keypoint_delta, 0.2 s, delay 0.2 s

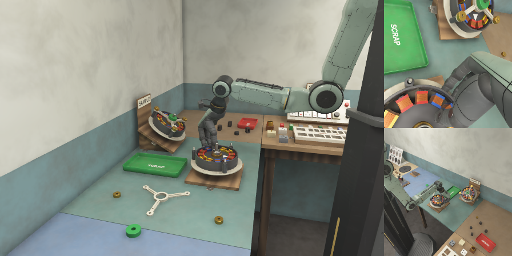R 70 426 1014, 11 95 -29, -42 30 85, 31, tips 19 19 149, 27 73 152, 1 66 149, -15 56 140. Base. Camera 512, 0 32 95, 100 0 0

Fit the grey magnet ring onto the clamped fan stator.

R502505495506496489496503510t500493499i499507499m500509499r499512502 B500500500
